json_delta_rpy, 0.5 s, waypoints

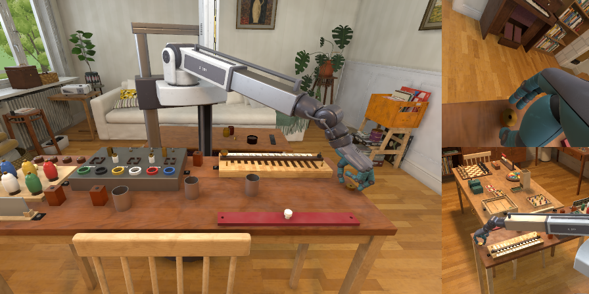R 800 393 26, 0 0 -100, 87 50 0, 39, tips 15 21 122, 24 75 123, 7 75 123, -9 31 78, -18 33 70. Base. Camera 1192 -207 426, -84 31 -44, 34 94 2

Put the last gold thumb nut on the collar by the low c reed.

{"arm": {"position": {"x": 0.0, "y": 0.0, "z": -10.0}, "rotation": {"roll": -0.4, "pitch": 0.1, "yaw": -0.2}, "grip": 0.34, "thumb": {"thumb_x": 0.0, "thumb_y": 6.0, "thumb_z": 0.0}, "index": {"index_x": 0.0, "index_y": -4.0, "index_z": 0.0}, "middle": {"middle_x": 0.0, "middle_y": -5.0, "middle_z": 0.0}, "ring": {"ring_x": -0.4, "ring_y": 0.0, "ring_z": -0.8}, "little": {"little_x": 0.1, "little_y": -0.2, "little_z": -0.5}}}
